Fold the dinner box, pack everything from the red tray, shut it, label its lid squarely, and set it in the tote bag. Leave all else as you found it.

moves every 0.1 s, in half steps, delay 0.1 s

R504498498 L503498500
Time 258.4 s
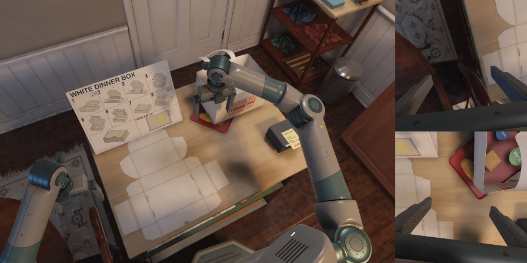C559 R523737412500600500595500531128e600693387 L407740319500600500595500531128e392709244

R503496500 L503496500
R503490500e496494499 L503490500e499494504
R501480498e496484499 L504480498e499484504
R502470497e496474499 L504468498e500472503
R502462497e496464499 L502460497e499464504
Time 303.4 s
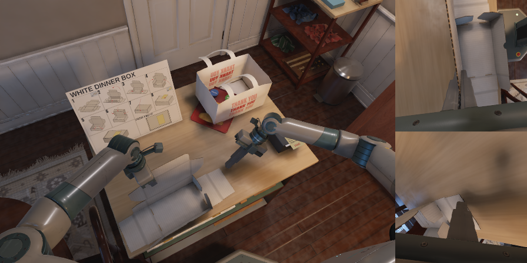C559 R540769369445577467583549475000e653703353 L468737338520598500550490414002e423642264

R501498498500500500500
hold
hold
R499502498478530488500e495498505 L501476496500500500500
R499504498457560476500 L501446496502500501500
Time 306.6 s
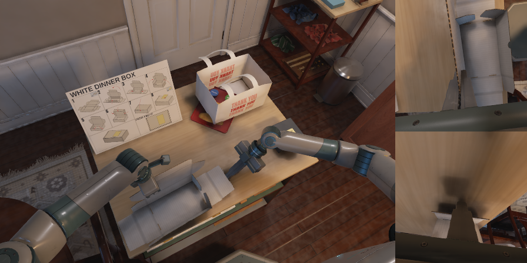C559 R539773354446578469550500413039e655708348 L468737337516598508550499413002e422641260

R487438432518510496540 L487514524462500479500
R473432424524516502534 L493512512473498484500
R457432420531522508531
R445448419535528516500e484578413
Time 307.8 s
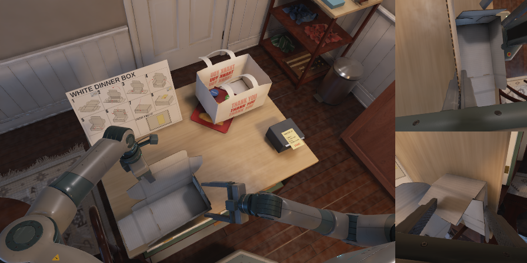C559 R512757328430565529509549413092e637739290 L466738341525596492548480415002e426643270

R458516493502500499493
R469520492500498494500
R479520492499496489497
R488520493496492482500
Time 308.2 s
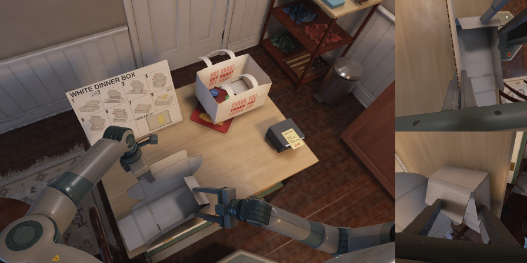C559 R505760327431566530510550414082e630740286 L466738341525596492548480415002e426643270

R493520496494490476496
R497522497492486469500
R501522502490486462497
R509520505488484453500e421480572
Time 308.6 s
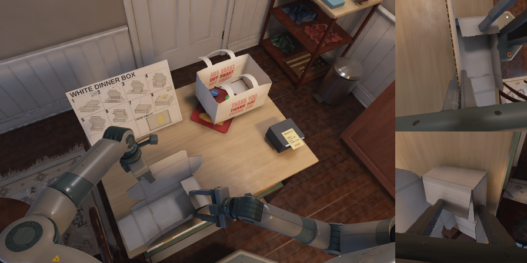C559 R504763326442578523524543413075e622739293 L466738341525596492549480415002e426643270

R519516505490480445510e412472580
R538512504498458439500e425464600
R552508506508432438520e448456616
R559504520518404447500e478448635
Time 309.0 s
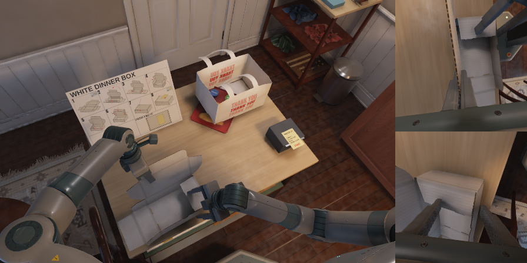C559 R508766327466593512554530421097e610734308 L466738341525596492549480415002e426643270

R552502537524384459490
R535502553531374471500
R515502560536370481476
R491502556542374491500e515432612
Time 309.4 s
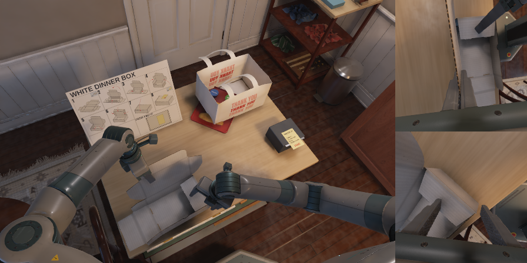C559 R514766333477597510593525472073e611724330 L466738341525596492549480415002e426643270

R476504541546386498481e515440591
R471506517546412504500
R476512496543440509490
R487512488546468506500
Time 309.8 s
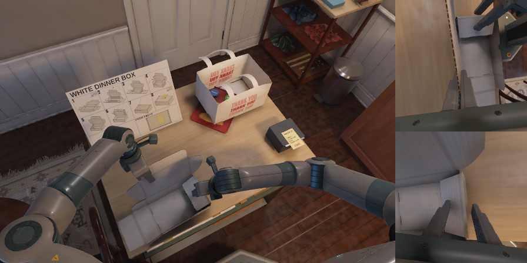C559 R509767339468592522589521542037e613716341 L466738341525596492549480415002e426643270

R500514494549488501489
R506514502552500498500
R505514503548504498490
R508510508541502503484
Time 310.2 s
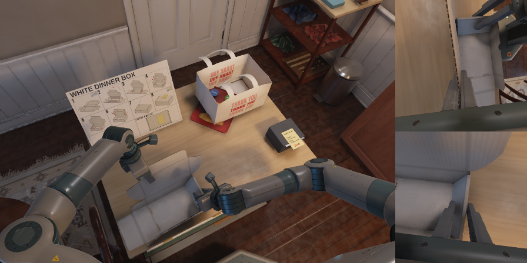C559 R510769339468582547587506550019e611719337 L466738340525597492548480415002e426643270

R506502508534500505491
R504500507526500505493e498504493
R505500505518500501494
R503502505511500499495
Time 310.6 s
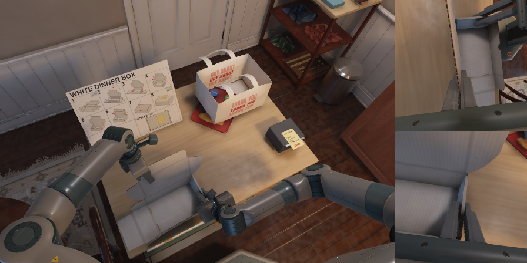C559 R511769340466572561587499550007e611721335 L466738340525596492548480415002e426643270

hold
hold
hold
hold
L507510496498500499538
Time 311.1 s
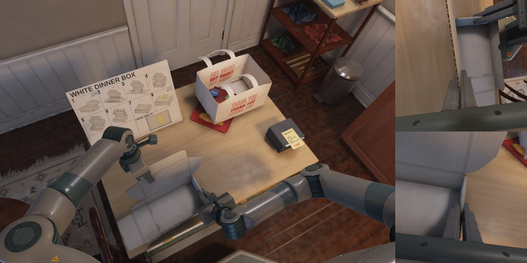C559 R511769340466571562587497550006e611721335 L466738340525596492549480415002e426643270

hold
hold
hold
L496468499501486498500
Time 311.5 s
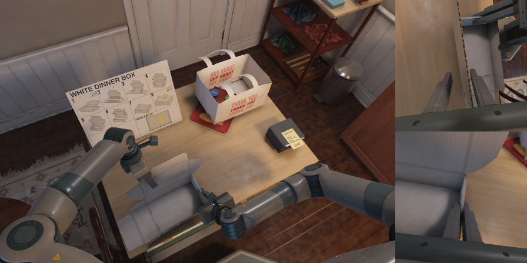C559 R511769340466571562586497550006e610721335 L466739340525596491549479415040e426644270

L484422498501460498500
L476378498499438496500e469440444
L480354497500426494500e468428435
L507370489500424494500e473434437
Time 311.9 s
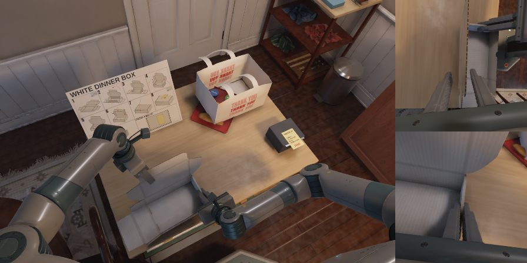C559 R511769340466571562586497550006e610721335 L463720340529596501574478437040e422635261

L547410471500422494500e477454438
L584460456500424494495e483474448
L604498451500426494500
L611530464500426492495
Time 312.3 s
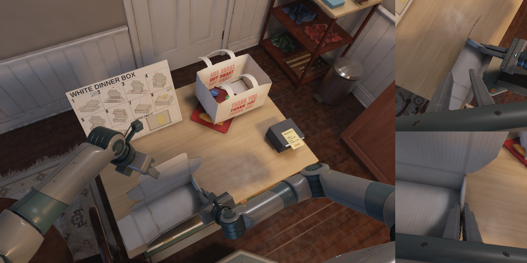C559 R511769340466571562586497550006e611720335 L473713334528595513592476470035e418629251

L606564491500426492500
L599594518500424492495
L591612539500424492500
L585620546500424492495e541598586
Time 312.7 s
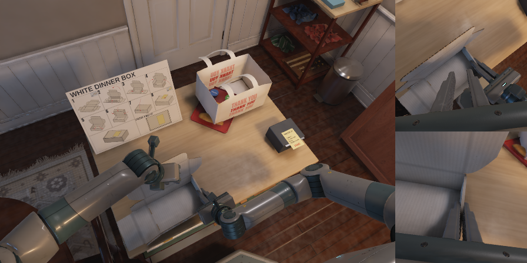C559 R511769340466571562586498550006e611720335 L492729337523594526595472517021e421637258

L578624548502426492500e549612581
L569628550502438494495e554618575
L556632552501460496500e559614566
L541618548502480499495e554594552
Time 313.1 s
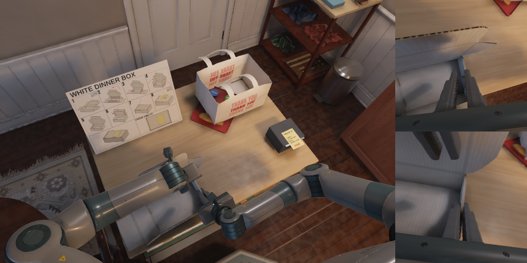C559 R511769340466571562586497550006e610721335 L503751345517593532583469546011e429655272

L523580531
L509536513502498501497
hold
L500500500500500500497
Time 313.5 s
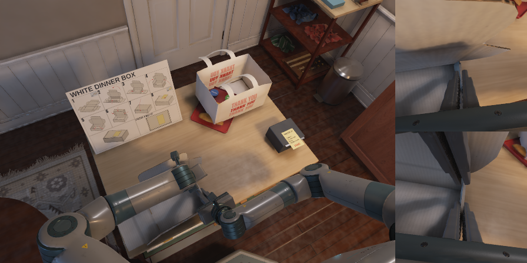C559 R511769340466571562586498550006e610720335 L505758348516593533582469547006e434663275

hold
hold
L499514502
L498530501
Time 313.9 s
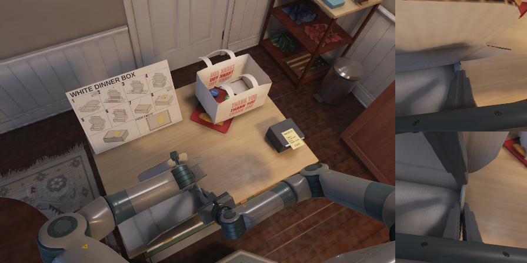C559 R511769340466571562586498550006e610720335 L504758348516593533582469548000e434663275

L498540501
L500540500
L500540500
R502502499 L500550500
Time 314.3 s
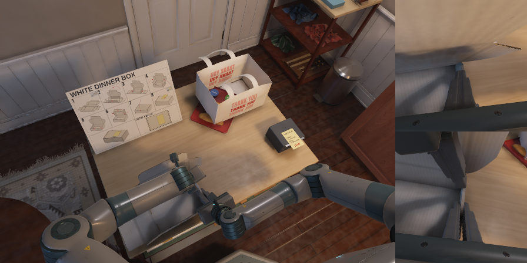C559 R511769340466571562586497550007e610720335 L504762349517592534582467547000e434666275

L500550500
hold
hold
hold
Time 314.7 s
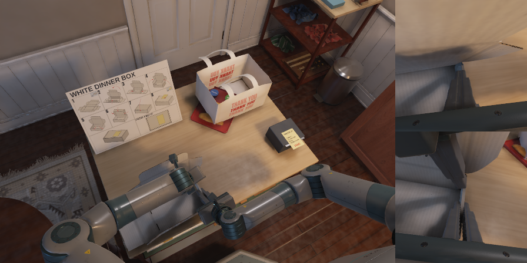C559 R511769340466571562586498550007e611720335 L504762349519592535582466546000e434666274

hold
hold
hold
hold
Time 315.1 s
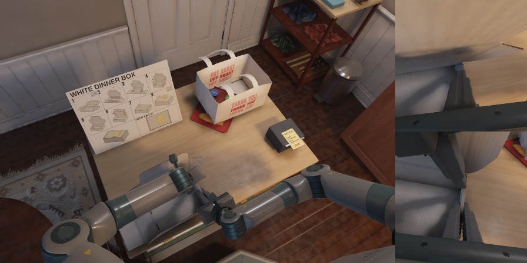C559 R511769340466571562586498550007e611720335 L504762349519592535582466546000e434666274

L498508491e504500507
R503500503 L497472481e490476499
R517498529500502500500 L488438461e474454483
R533496563500504500500 L479410440
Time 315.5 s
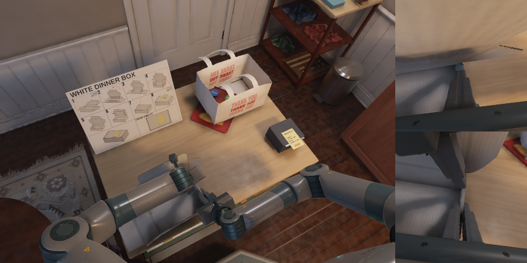C559 R511769341465571562586498551007e611721335 L503760347517593533582468547000e433664274

R546496585501506498500 L463406422
R548496592 L454426425
R547496595500504500500e552468547 L437456481498504491500
R546500597500504500500e554466546 L424482550496508482500
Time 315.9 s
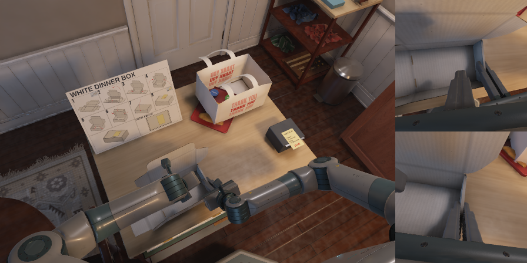C559 R518768356468571563587497548006e620717342 L496746336517593533582468547000e424655262

R546500599500504500500e551466543 L414500603497512474500
R547500602502504501500e550466538 L410504621497512472500
R548500598502504501500e548468536 L398508603500510471500
R546498589502504501500e544470530 L389514576501510471500
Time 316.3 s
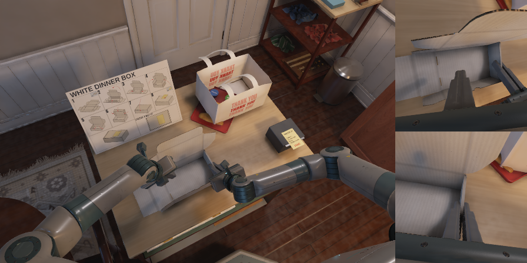C559 R526769373469571563588498547006e629711349 L480747354534590529579456543000e425651264

R533500563 L380526544501510471500
R518506532 L378534529501510473500
R506508508 L397548530499508479500
L425562548
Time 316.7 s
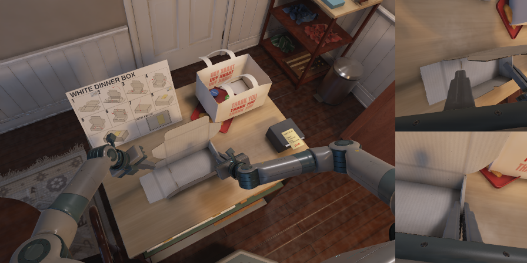C559 R529769381469571564589498546006e633708352 L459753361549583526574444538000e428662265

L452572562501502496500
L476556551
L490532528
hold
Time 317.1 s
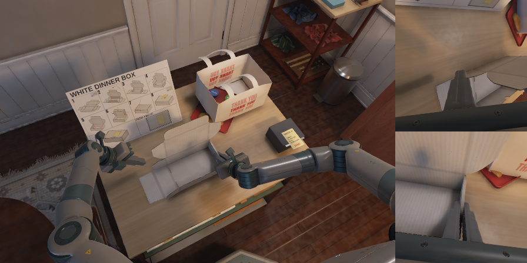C559 R529769381469571563589498546006e633708352 L453763370552581526572442537000e438672276

hold
hold
hold
hold
hold
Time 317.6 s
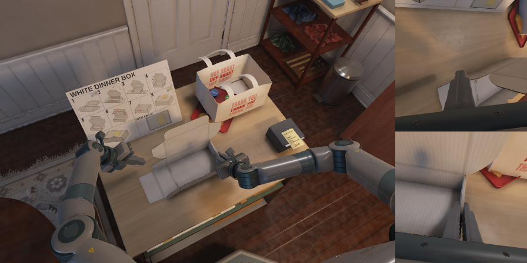C559 R529769381469571563589498546006e633708352 L452763369551582526573443538000e438672276

L504496499
L506496500
hold
hold
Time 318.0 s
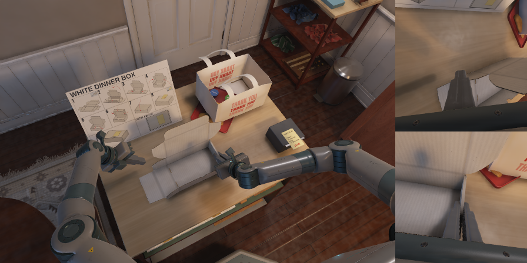C559 R529769381469571563589498546006e633708352 L453763370551582526573443538000e438672276

hold
L516524509
L532550519
L553566525
L565560520
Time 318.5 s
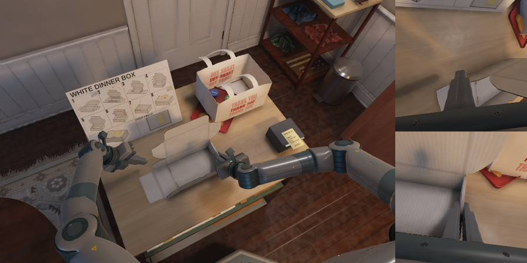C559 R529769381469571564589498546006e633708352 L456768372551582526573442537000e443676281

L556538492501500502500e507518496
L542516459503498503500e466498456
L533500440511494507500
L537494438516488509500
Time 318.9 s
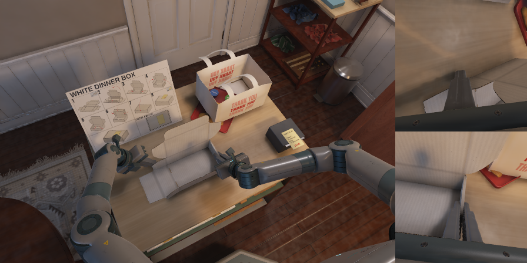C559 R529769381469571563589498546006e633708352 L464775370550582527573443537000e440677275

L551494448520486510500
L562494461522484510500
L567494481523484508500e475472479
L563494496519486507500e488468505
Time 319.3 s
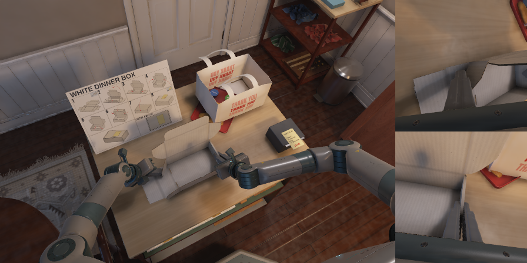C559 R529769381469571563589498546006e633708352 L472774362541581541574444537000e431672264

L558494507517488507500e501470527
L558496522e514484541
L557496534e524498548
L548498544e530508550
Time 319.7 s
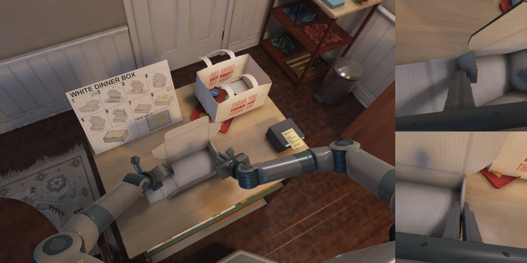C559 R529769381469571564589498546006e633708352 L482774364535579550574443537000e432669269

L534498544e530508543
L521498539e526506536
L511498528e519506524
L504498516e511506513
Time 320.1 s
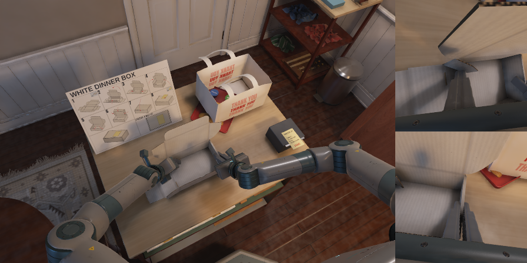C559 R529769381469571564589498545006e633708352 L487774372536579550574443537000e436669275

L501498502e503504503
L493498473e488498482
L481496447e473490462
L464496434499502498500e466488449
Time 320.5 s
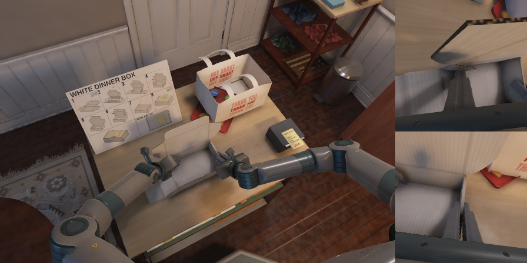C559 R529769381469571564589498545006e633708352 L486774370535579550574443537000e435669273

L448496440495504497500e470494450
L438500461489508495500
L437498471483512493500
L444492446476514498500
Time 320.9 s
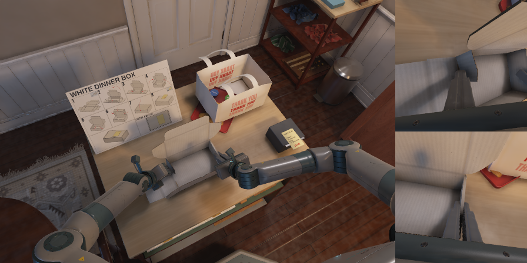C559 R529769381469571564589498545006e633708352 L476774362539580545574444537000e431669265

L449484405468516504500e474464472
L470472372464516511500e464428474
L495466358465516513500
L531470363475512510500
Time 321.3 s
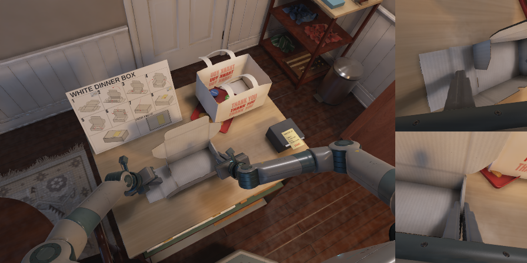C559 R529769381469571564589498545006e633708352 L469771347540587528578451540000e425661260

L559486379486506507500
L578518434e502494509
L581540493
L549536540
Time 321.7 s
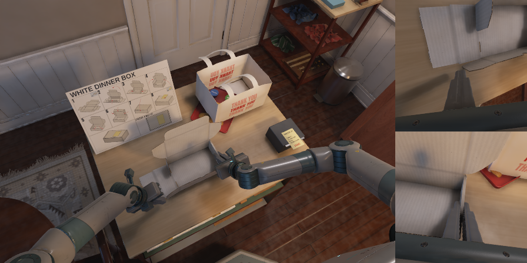C559 R529769381469571564589498545006e633708352 L480772330537591520581458541000e424657258

L508520556
L481502563
L478496565
L494494569
